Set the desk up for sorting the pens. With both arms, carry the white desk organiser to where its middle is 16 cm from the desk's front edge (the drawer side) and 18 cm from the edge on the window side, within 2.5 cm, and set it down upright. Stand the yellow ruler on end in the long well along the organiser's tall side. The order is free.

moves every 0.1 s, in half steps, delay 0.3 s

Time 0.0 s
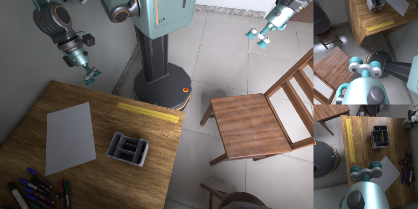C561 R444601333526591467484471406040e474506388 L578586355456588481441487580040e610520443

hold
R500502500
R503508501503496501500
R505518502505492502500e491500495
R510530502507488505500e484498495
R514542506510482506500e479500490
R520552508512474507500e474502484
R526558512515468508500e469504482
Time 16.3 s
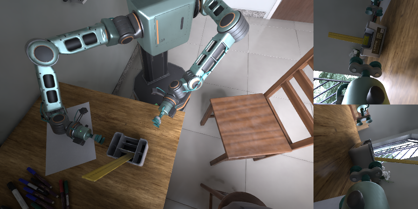C561 R438651293595509469508400496040e387602364 L493648307446507416504600506040e575604391

hold
hold
hold
hold
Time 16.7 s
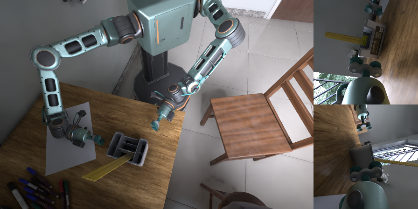C561 R438651293596507471507400498040e387604364 L492649306447507416504600506040e574605391

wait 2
R518502496500500500460
R536504491
R547504488
R549504487
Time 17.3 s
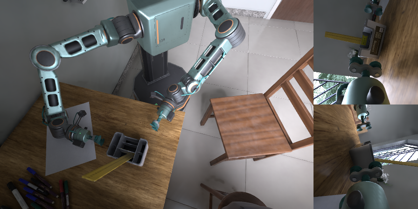C561 R438652293596507471507400498040e387604364 L492649306446507416504600506040e574605391

R539504490
R528502493
R519500493
R513498496
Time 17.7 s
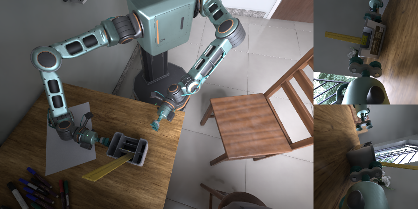C561 R448653290596507471507400498000e390603361 L492649306447507416504600506040e574605391

hold
hold
R500500500
hold
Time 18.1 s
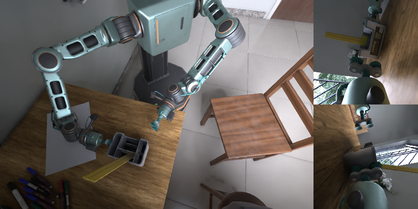C561 R452653289596507471507400498000e391603359 L492649306447507416504600506040e574605391

hold
hold
hold
hold
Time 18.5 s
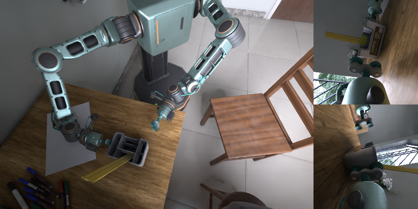C561 R452653289595508471507400498000e391603359 L492649306447507416504600506040e574605391

R501498502
R502496504
hold
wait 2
R504498505499504498500
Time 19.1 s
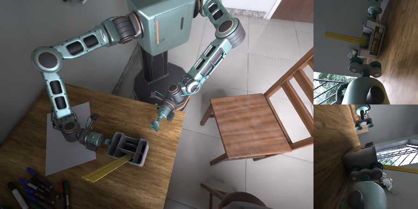C561 R452653289595508471508400498000e391602359 L492649306447507416504600506040e574605391

R508498512499510498500 L499500498
R512498514499514498500 L491502487e494524496
R510498515499516498500 L481506474500500500460e488542495
R510500515499516498500 L471510463e477556494
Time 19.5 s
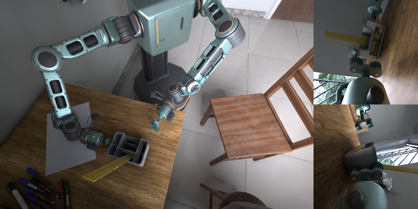C561 R453653290594508468507400497000e391600360 L492649305447507416504600506040e574605391

R510500515499516498500 L466510459e464558495
R512500514499516498500 L473506464e465548497
R512498514499516498500 L480502472e470538499
R512498514500514500500 L486500480e478530500
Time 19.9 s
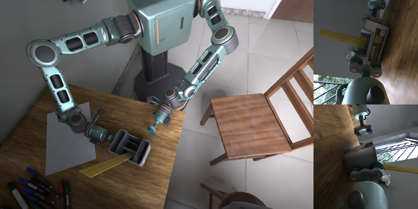C561 R455653293590508456507400497000e393593360 L486651298446507416504600506000e569616389

R508500512500510500500 L491502487e487530502
R505498506 L490500489e490534503
R502500504499502498500 L493500490e493538504
L495500494e495526503
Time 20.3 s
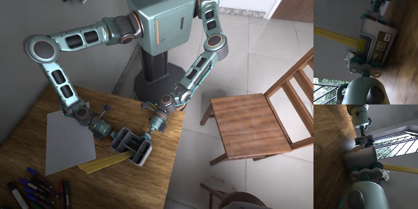C561 R457653296584508447507400495000e394589361 L483652293447507416504600506000e564624390

R505498502497498499500
hold
L496498497
hold
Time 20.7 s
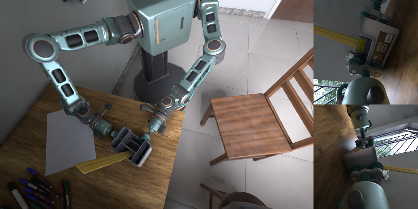C561 R457653296584508446506400495000e394589361 L483652292446508416504600506000e564629390

hold
R504478503 L497478504
R503458505497496499500 L498458505498498501500
R504442509497496499500 L499444507498496501500
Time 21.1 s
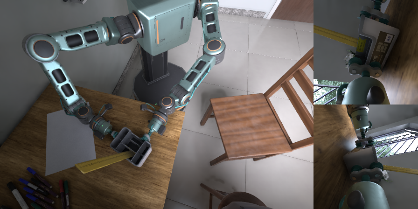C561 R457653296584508446506400495000e394589361 L483652291446508416504600506000e564629390

R507438510497494499500 L500438509
R507440514497490499500 L502440517498494501500
R508446521497488499500 L502448528498490501500
R509464527497486499500 L504466536498486501500
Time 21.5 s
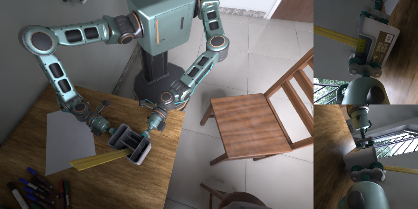C561 R457642297585508447506400495000e397580363 L483641293448508415504600506000e567621390

R511482530497484499500 L505484542498484501500
R511494530497482499500 L506494544500484500500
R511498530497482499500 L504498545500484500500
R511502532497482499500 L504502545498484501500
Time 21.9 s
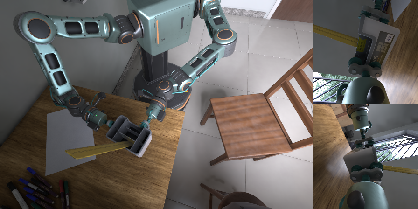C561 R458635302589508455507400496000e399573366 L484634301456507410503600506000e573616390

R511508532497484499500 L503508543498486501500
R511526526497486499500 L503526534500488500500
R508544521497488499500 L502546526500490500500e493522499
R506556513 L498556514
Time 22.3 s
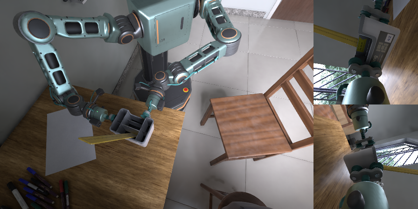C561 R459636309594508466507400496000e398574366 L485634310467507406503600507000e576616390

R505556506 L498556505
R504546503 L497546504498498501500
R504536503 L496536502
R505526502 L498526501
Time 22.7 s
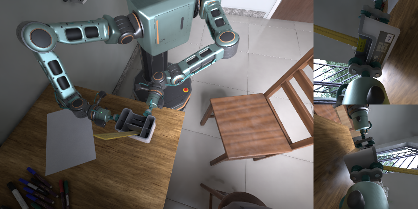C561 R460646311595508470507400497000e396582363 L486645314471508405502600507000e575620390

R505518502 L498518501
R504510503 L497510499
hold
hold
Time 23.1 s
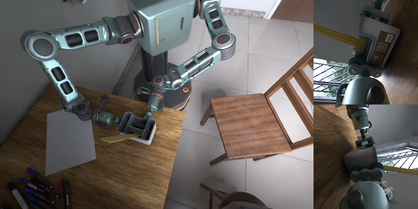C561 R460652311595508471507400497000e394588361 L486651314471507404502600507000e573621390

hold
R504500500499498498530 L499500503498500501530
L500500504
R503500501 L500500504
R501500502 L501500506
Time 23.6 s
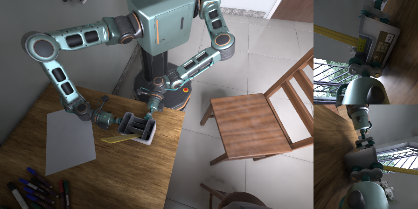C561 R460653312595508470507400497000e394588361 L486652314471507405502600507000e573621390

R485498505 L504498518
R470496511 L509496531
R454490516 L515488544
R446484518 L518480554
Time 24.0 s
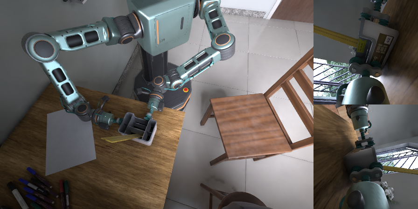C561 R460653312596507471506400497040e394589362 L486652315471507405502600507040e573621390

R445472516 L518472554
R450466516e487476529 L514466547
R461470512e481482534 L511472537
R473478509e486488525 L508478525
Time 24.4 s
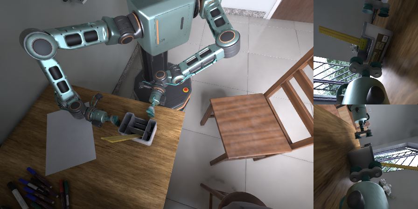C561 R450650315595507471506400497040e392585365 L489649325471507405502600507040e579616391

R487490504 L503490512
L502496504
R500500500
hold
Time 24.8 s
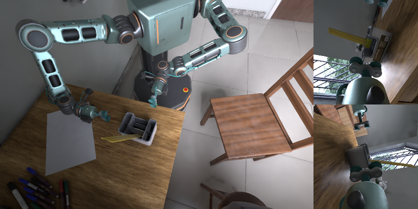C561 R442644317595507471506400497040e390582370 L491643332471507405502600506040e583613391

hold
hold
hold
hold
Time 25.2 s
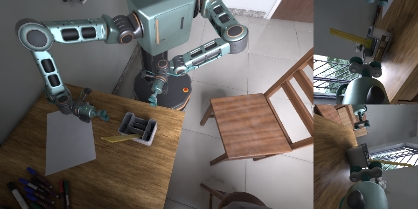C561 R442644317596507471506400497040e390582370 L491643333471507404502600506040e583613391

hold
hold
hold
hold
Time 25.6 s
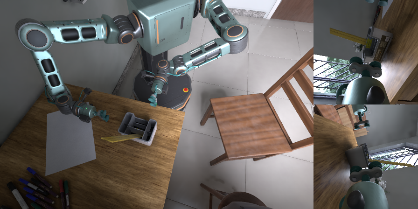C561 R442644317596507471506400497040e390582370 L491643333471507404502600506040e583613391

hold
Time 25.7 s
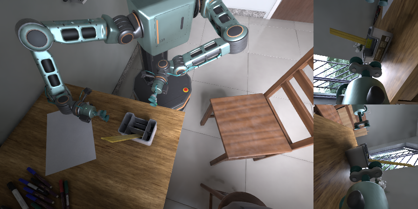C561 R442644317596507471506400497040e390582370 L491643333471507404502600506040e583613391

hold
hold
hold
hold
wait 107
done
